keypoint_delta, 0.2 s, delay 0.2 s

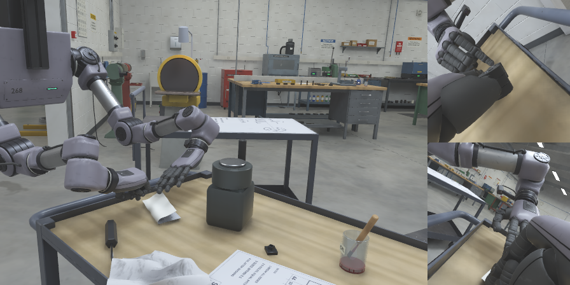R -203 397 947, 23 87 43, 59 -48 65, 0, tips 21 44 80, 20 47 124, 5 43 75, -11 40 66, -27 38 60. L -81 412 1043, 9 97 -21, 66 10 74, 42, tips 55 -91 68, 30 -143 97, 5 -153 102, -20 -145 97, -44 -122 85. Base. Camera 1267, 1 23 97, 100 -3 0

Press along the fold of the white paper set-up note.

R500500500t500500500i500499500r500500500l500500500 L498525499t501500500i500500500m500500500r500499499l500500500 B500500500
